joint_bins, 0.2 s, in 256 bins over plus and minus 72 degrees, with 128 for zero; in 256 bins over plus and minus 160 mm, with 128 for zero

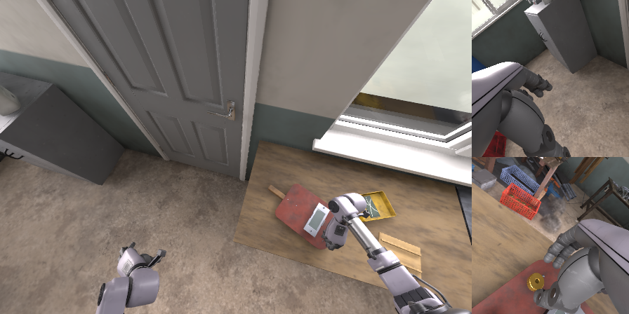R joints -20 34 94 53 -104 -148, 158 -439 73, 1 0 -100, -86 51 0, 40, tips 15 19 125, 23 74 125, 5 75 125, -11 40 66, -27 38 60. L joints -32 26 130 164 75 -107, 294 325 179, 13 2 -99, -61 -79 -9, 96, tips 15 12 123, 26 -105 124, 5 -106 125, -16 -106 122, -40 -102 103. Torso joints 659. Base. Head -15 63. Camera 221 -16 953, 44 -12 -89, -26 -97 0

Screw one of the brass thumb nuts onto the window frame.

130 126 123 125 129 125 109 128 128 128 128 128 128 128 128 128 128 128 128 128 128 128 128 128 128 128 128 128 255 128 128 128 128 128 128 128 128 128 128 128 128 128 128 128 128 128 128 128 128 128
